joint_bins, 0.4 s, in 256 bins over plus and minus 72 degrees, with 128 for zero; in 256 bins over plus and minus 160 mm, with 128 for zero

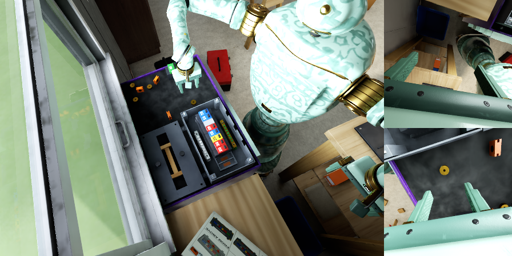R joints 115 63 -104 124 -115 105 -45, 387 -273 118, 0 1 -100, 95 -33 0, 62. L joints 148 70 -109 110 -123 150 -32, 347 368 303, -2 0 -100, -23 -97 0, 110. Torso joints 368. Base. Camera 676 194 907, -20 -35 -91, -77 63 -8

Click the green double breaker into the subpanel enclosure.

134 156 122 125 118 138 97 144 128 128 128 128 128 128 128 255 128 128 128 128
